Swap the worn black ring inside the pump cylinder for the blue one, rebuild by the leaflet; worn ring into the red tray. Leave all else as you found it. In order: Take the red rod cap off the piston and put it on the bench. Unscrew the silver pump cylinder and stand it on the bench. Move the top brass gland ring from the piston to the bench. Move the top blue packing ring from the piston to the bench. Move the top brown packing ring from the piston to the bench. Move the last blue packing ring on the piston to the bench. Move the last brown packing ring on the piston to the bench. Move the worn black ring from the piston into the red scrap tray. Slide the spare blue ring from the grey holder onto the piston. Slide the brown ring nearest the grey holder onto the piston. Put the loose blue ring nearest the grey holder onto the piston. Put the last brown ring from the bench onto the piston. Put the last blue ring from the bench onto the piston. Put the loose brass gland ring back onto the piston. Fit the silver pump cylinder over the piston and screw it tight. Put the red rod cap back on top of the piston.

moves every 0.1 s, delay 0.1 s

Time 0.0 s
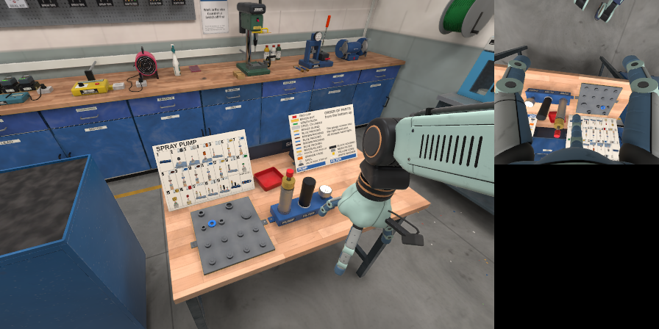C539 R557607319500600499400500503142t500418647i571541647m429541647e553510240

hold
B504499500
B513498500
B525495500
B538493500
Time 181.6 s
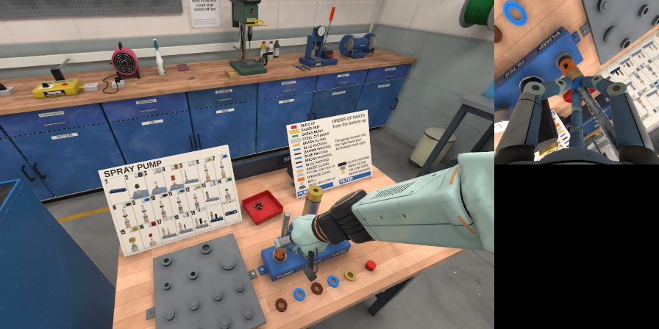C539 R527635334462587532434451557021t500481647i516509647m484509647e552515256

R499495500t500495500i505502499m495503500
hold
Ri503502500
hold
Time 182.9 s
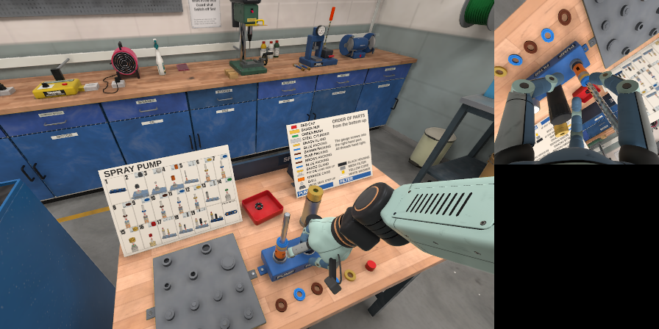C539 R537625318472593525432462563046t500469647i527516647m473516646e553510237

R490518486488513493500
R485521491490514494500
R483522492491515494500
R483523493491515494500
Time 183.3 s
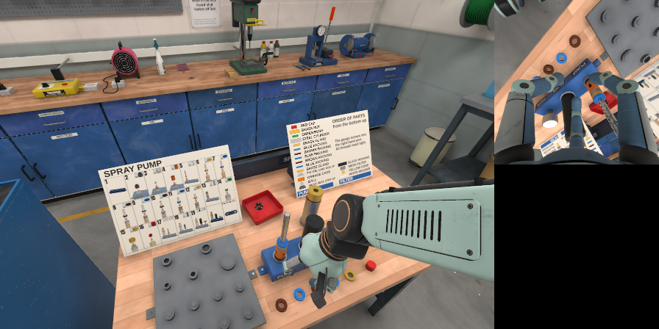C539 R532633311485598513443481580046t500469647i527516647m473516646e552511243

R483525493491515494500
R483529493492515494500
R486536494494512494500
R490540496496508496500
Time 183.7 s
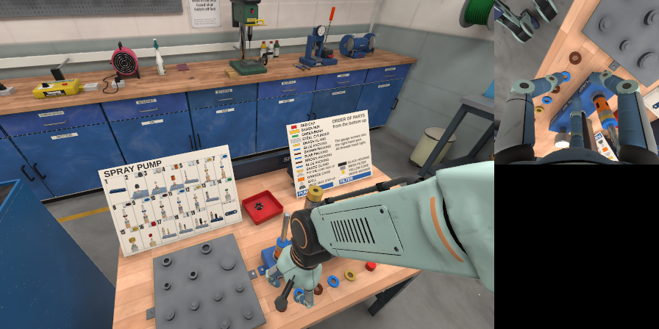C539 R526645308497600503461496592046t500469647i527516647m473516646e547516258

R495533498498505498500
R499521499
R500510499
hold
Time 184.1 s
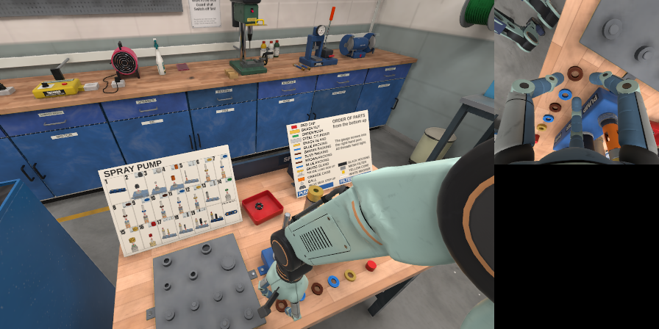C539 R524657307501600500467500594046t500469647i527516647m473516646e543520267

hold
hold
hold
R500505499
R501510499
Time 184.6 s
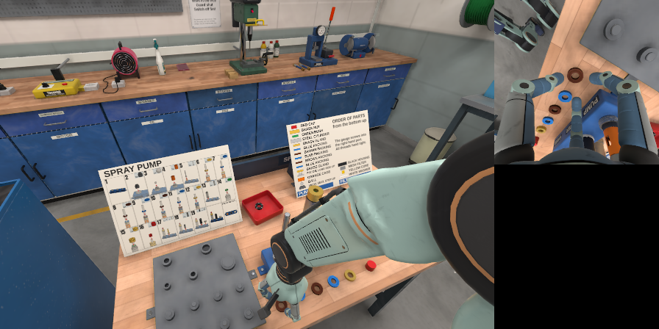C539 R524659307500600500467500594046t500469647i527516647m473516646e542521268

R501514499
R501516498
R500513499
R500508500
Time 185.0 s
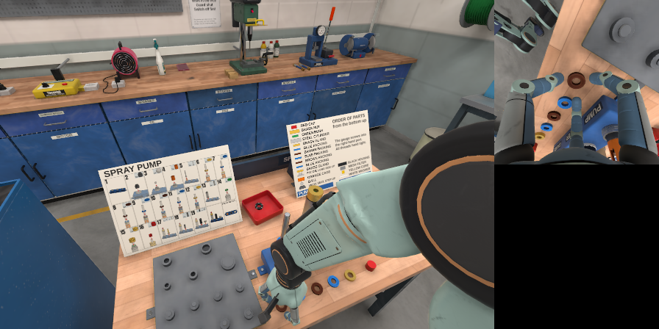C539 R524664306500600500467500594046t500469647i527516647m473516646e541524272

R500504500
hold
hold
Rt500505500i496498500m504498500
hold
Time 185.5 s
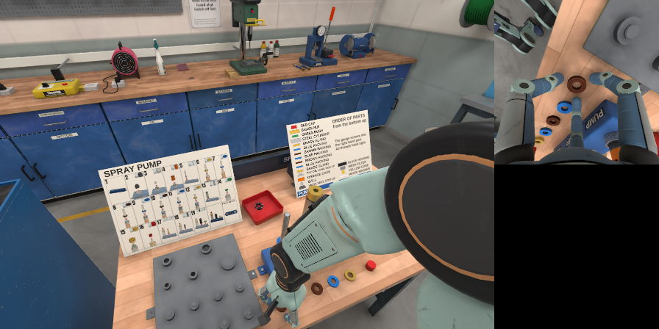C539 R524665306500600500467500594045t500470647i526515646m473515646e540524273

Rt500505500i496498500m504498500
Rt500505500i496497500m504498500
Rt500505500i496497500m504498500
Rt500505500i496497500m504497500
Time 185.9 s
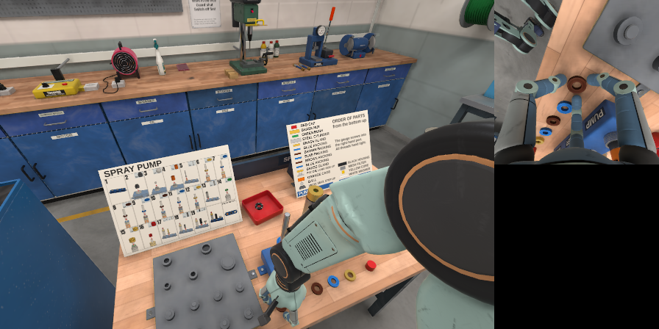C539 R524665306500600500467500594034t500475647i522513647m478513647e540524273

Rt500505500i496498500m504497500
Rt500505500i496498500m504497500
Rt500501500i499500500m502499500
Rt500504498i495497497m505497497
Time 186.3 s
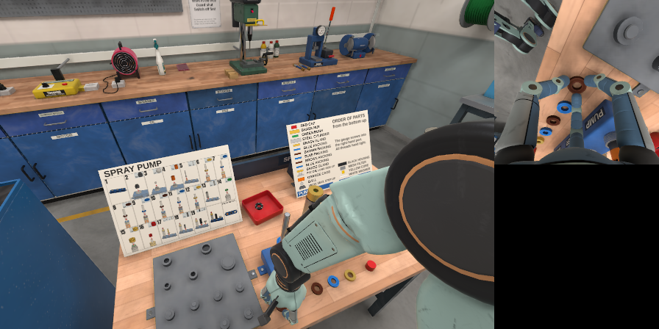C539 R524665306500600500467500594027t500479647i519511647m481511647e540524273

Rt500506497i493495496m507496496
Rt500507497i492495496m508496496
R500500500i493496498m507496498
R500499500i495496498m505497498
R500499500
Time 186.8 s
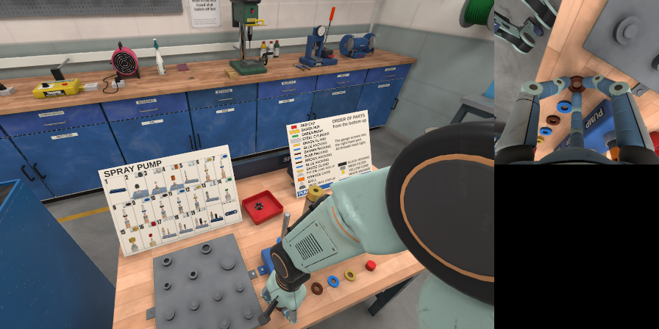C539 R524665306500600500467500594019t500483645i515509645m484509645e541524273

Ri494497498m505497498
R500499500t500504499i493497497m506496497
Rt500505498i492496496m507496496
R500499500i491495496m509496496
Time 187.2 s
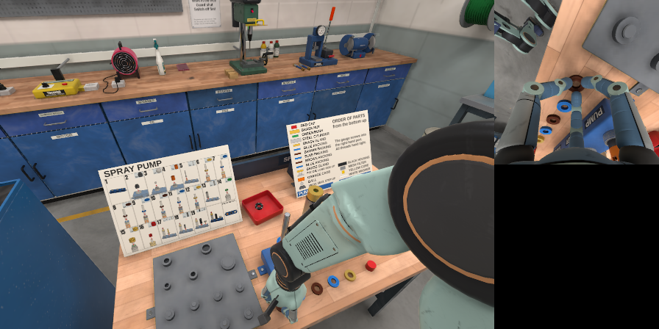C539 R524665306500600500467500594017t500484645i515508645m485508645e541524272

R500499500t500506497i491495495m510495495
R500498500t500507497i489494495m511495495
R500498500i489494494
R500498500
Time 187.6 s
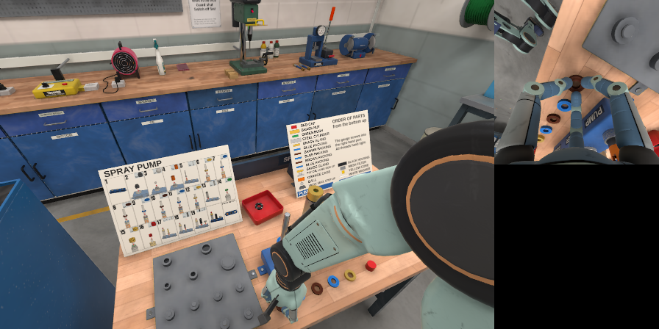C539 R524664306500600500467500594017t500484645i515508646m485508645e541523272

hold
hold
hold
R500494500
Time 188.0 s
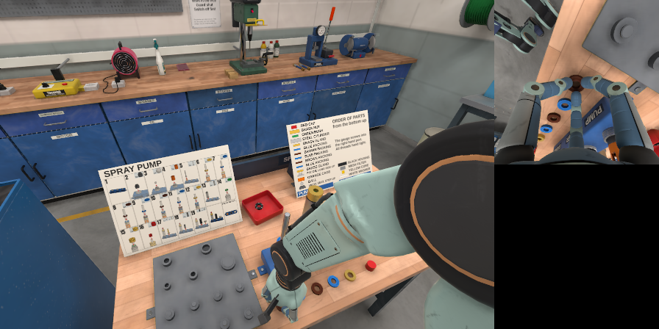C539 R524664306500600500467500594017t500484645i515508646m485508645e541523272

R500486501
R500474502500499500500
R500463503500498500500
R501455503500496500500
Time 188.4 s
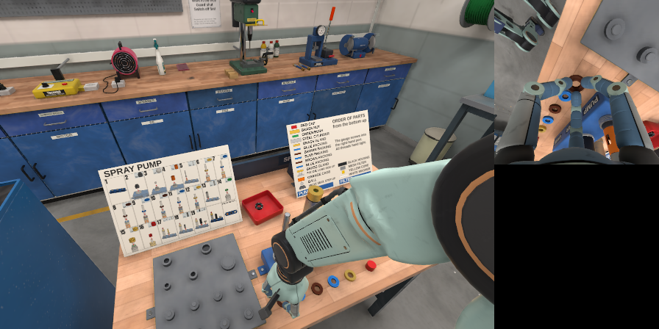C539 R524653307500600501465500594017t500484645i515508646m485508645e544518263

R501452503499495500500
R500450503499494500500
R500450503500494500500
R500451502500494500500
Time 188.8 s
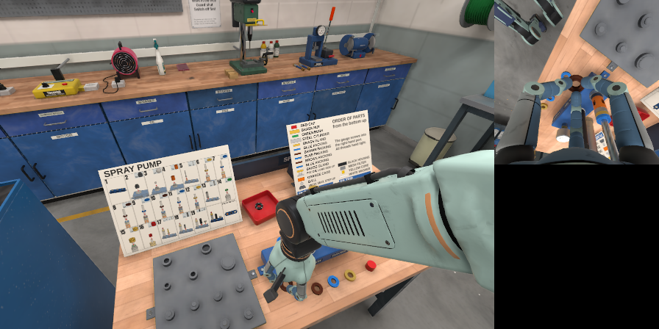C539 R524631309500600500457499590017t500484645i515508646m485508645e550512247

R500450502499494500500
R500451503499494499500
R501451505500494499500
R501453510500493500500
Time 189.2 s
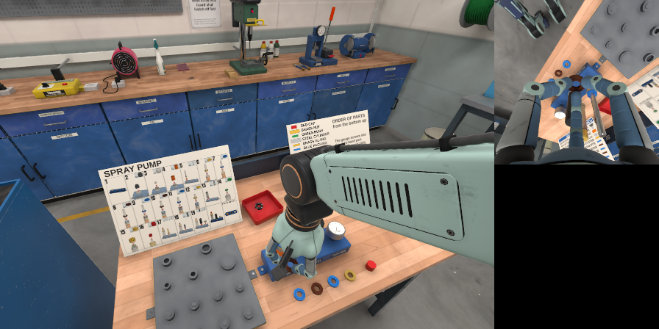C539 R524606310500600501448500585017t500484645i515508646m485508645e554510237

R501456518500490500500
R501465530499487499500
R501475540499486499500
R501487543500486500500
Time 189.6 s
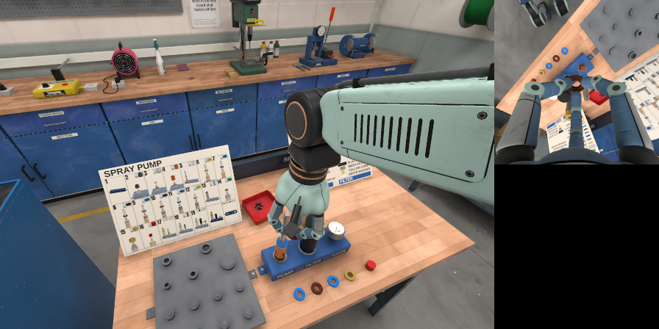C539 R525592324500600500432500574017t500484645i514508646m485508645e552511242

R501496540501488500500
R501500529501491500500
R501501517500495500500
R500501508500497500500
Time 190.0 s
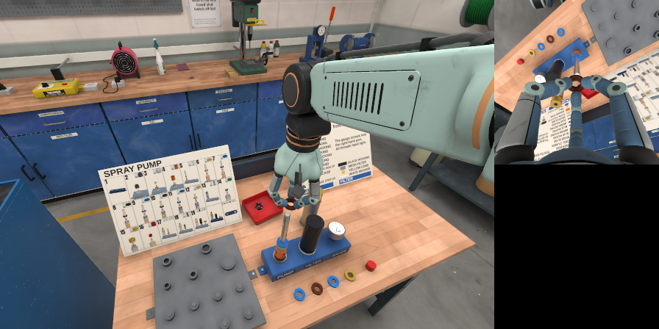C539 R525592335500600499424500565017t500484645i514508646m485508645e549514253

hold
R500500501501500499500
hold
hold
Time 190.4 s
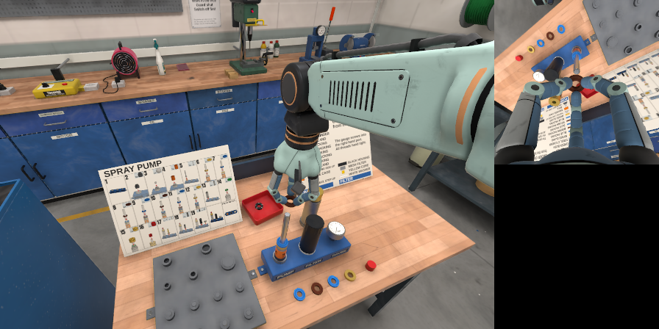C539 R525592335500600500424500565017t500484645i514508646m485508645e549514253

hold
R500506499
R500512500
R499519500
R499522501
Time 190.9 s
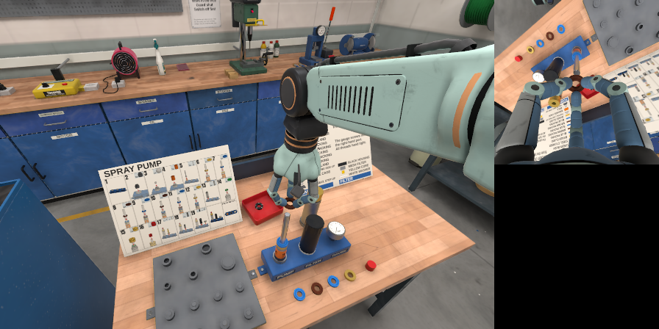C539 R525595335500600500424500565017t500484645i514508646m485508645e549514254

R499519500
R500513500
R500510500
R500509500
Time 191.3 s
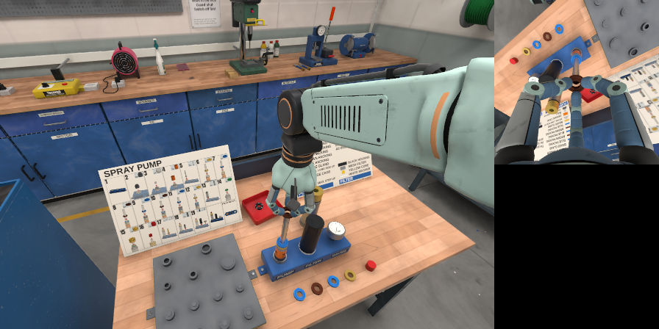C539 R525603335500600500424500565017t500484645i514508646m485508645e548515256

R500509500
R500510500
R500510500
hold
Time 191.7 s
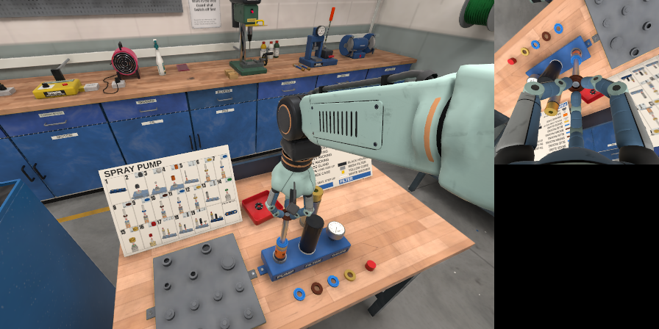C539 R525605336500600501424500565017t500484645i514508645m485508645e548515257

hold
hold
R500511500
R500518500
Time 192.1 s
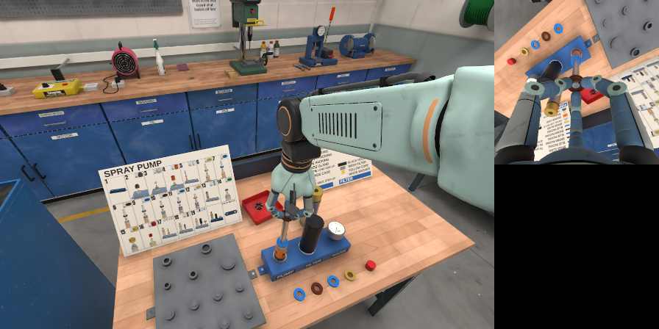C539 R525606336500600501424500565017t500484645i514508645m484508645e548515257

R500526500
R500532500
R500536500
R500536500
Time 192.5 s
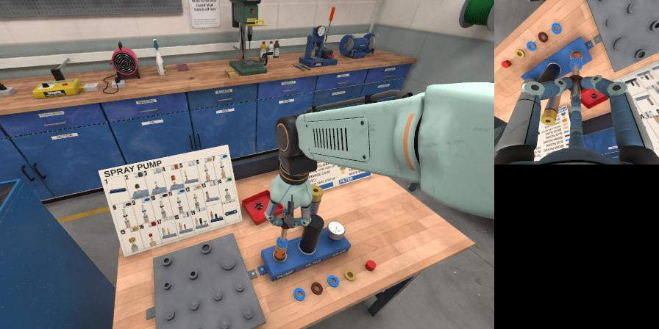C539 R525616336500600501424500565017t500484645i514508645m484508645e547517260

R500535500
R500532499
R500526500
R500519500
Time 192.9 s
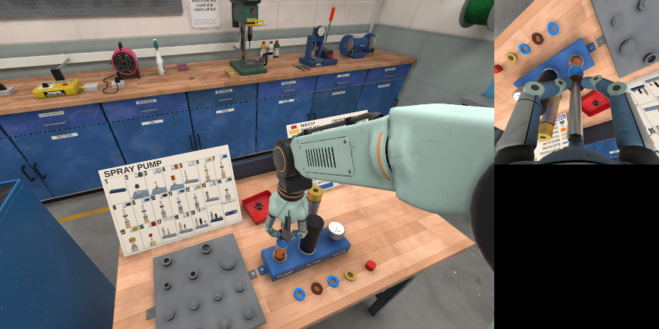C539 R525628336500600500424500565017t500484645i514508645m484508645e546519265

R500512500
hold
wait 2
R500503500
R500501500
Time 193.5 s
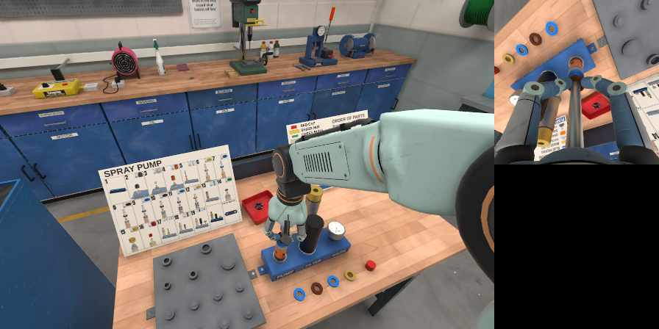C539 R525629335500600500424500565017t500484645i514508645m484508645e546519265

Rt500505498i493496497m508497497
Rt500499500i499500500m501501500
Rt500495501i504503501m497503501
Rt500494501i505503501m496504501
Rt500494502i506504502m496504502
R500500500t500494502i503502501
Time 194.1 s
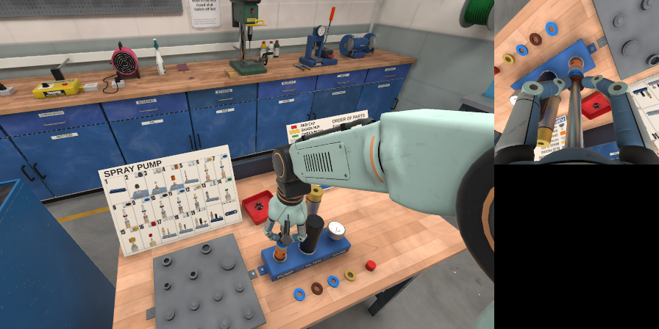C539 R525629335500600500424500565024t500481646i518510646m482510646e546519265

R501498500
R501495500t500499500
R500496500t500501500i499500500m500499500
hold
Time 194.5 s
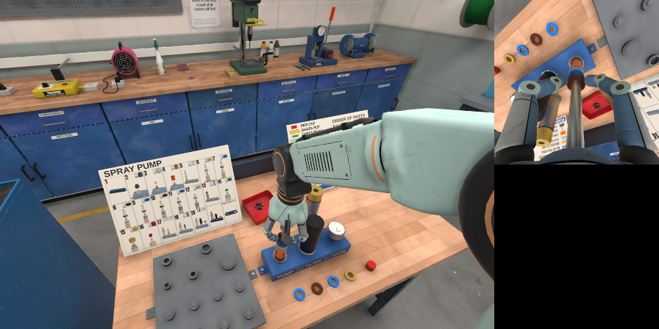C539 R525627335500600500424500565030t500476647i520511647m480511647e546519265

Rt500502500
hold
R500500500500500501500t500506500i496497500m505497500
R502499499504500505500t500502499i498498499m503499499
R504497497507500509500t500504500i496497500m505498500
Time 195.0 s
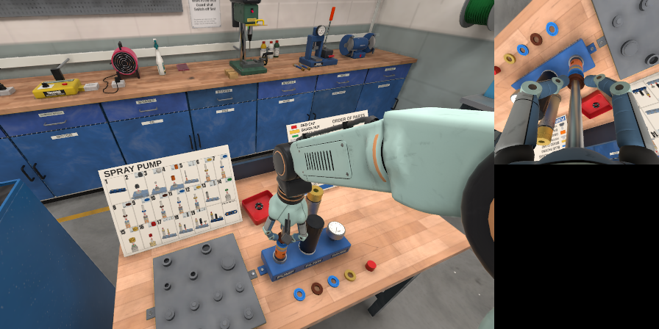C539 R525627335499600501424498565024t500480647i517510647m482510647e547518263

R505496495510500512500t500502499i498499499m502499499
R505497496512500514500t500502500i498499500m502499500
R504500496512500515500t500502499m502499499
R504503496512500514500
